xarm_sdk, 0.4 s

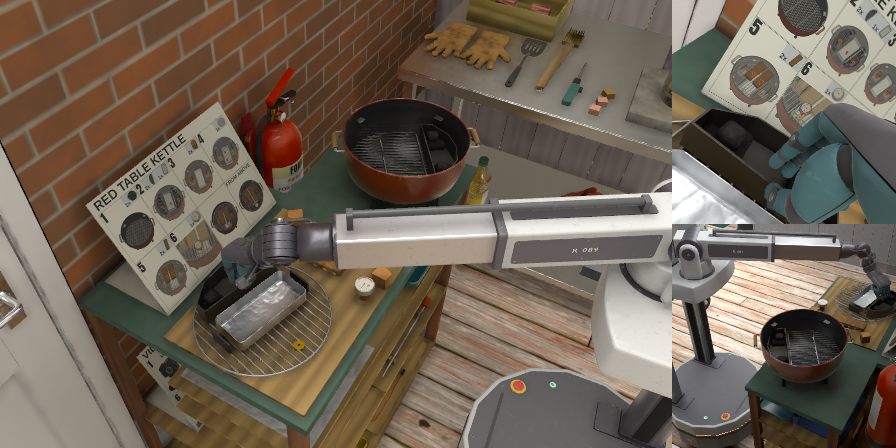R 844 299 958, 6 -2 -100, 95 -29 7, 13, tips 15 33 122, 24 62 123, 6 62 123, -9 32 78, -18 32 70. Base. Camera 315 977 1981, 29 -64 -71, -91 -42 1
arm.set_servo_cartesian([844.0, 299.2, 957.7, 176.1, 0.3, 73.0])
arm.set_gripper_position(123)
arm.move_thumb(14.7, 33.1, 121.5)
arm.move_index(23.9, 61.5, 122.7)
arm.move_middle(6.2, 61.7, 122.6)
arm.move_ring(-8.6, 31.7, 78.0)
arm.move_little(-18.2, 32.0, 70.3)
base.move(0.0, 0.0, 0.0)

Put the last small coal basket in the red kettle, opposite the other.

arm.set_servo_cartesian([844.0, 299.6, 933.6, 176.1, 0.3, 73.1])
arm.set_gripper_position(125)
arm.move_thumb(14.6, 33.2, 121.5)
arm.move_index(24.0, 61.7, 122.5)
arm.move_ring(-8.7, 31.6, 77.9)
arm.move_little(-17.6, 32.0, 69.8)
